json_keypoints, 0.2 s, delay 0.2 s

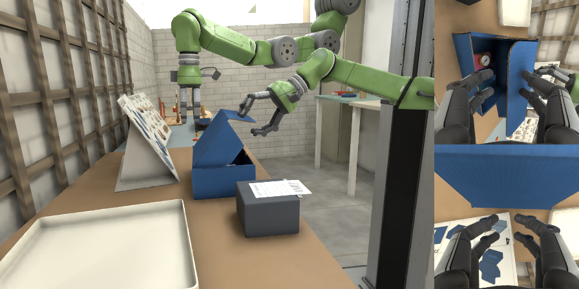R 610 -16 1000, 6 -1 -100, -4 100 -1, 26, tips 19 -21 147, 18 21 146, -18 21 146, -18 -21 147. L 443 40 984, 82 -2 -57, 57 -1 82, 47, tips 18 32 146, 18 -31 147, -18 -32 147, -18 32 147. Base. Camera 590 797 1112, -7 -97 -24, -100 8 -5
{"right": {"points": [602.9, -14.9, 1119.5, 610.9, -38.5, 999.9, 608.9, 7.1, 999.5], "thumb": [18.6, -20.8, 146.8], "index": [18.4, 20.9, 146.3], "middle": [-18.4, 20.8, 146.2], "ring": [-18.4, -21.1, 146.6]}, "left": {"points": [344.0, 41.7, 1051.9, 461.9, 39.4, 1011.5, 423.7, 39.9, 956.1], "thumb": [18.1, 31.8, 146.5], "index": [18.4, -31.4, 146.8], "middle": [-18.4, -31.6, 146.5], "ring": [-18.4, 31.8, 146.6]}, "base": [0.0, 0.0, 0.000]}

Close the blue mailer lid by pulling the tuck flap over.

{"right": {"points": [601.4, 5.7, 1064.0, 610.3, -17.1, 944.3, 608.3, 28.9, 944.2], "index": [18.4, 21.0, 146.2], "middle": [-18.4, 20.9, 146.1], "ring": [-18.4, -21.4, 145.9]}, "left": {"points": [344.8, 41.8, 1050.8, 462.2, 39.7, 1009.4, 424.0, 40.3, 954.7], "thumb": [18.1, 31.6, 146.5], "index": [18.4, -30.9, 147.1], "middle": [-18.4, -31.7, 146.1], "ring": [-18.4, 29.8, 146.4]}}
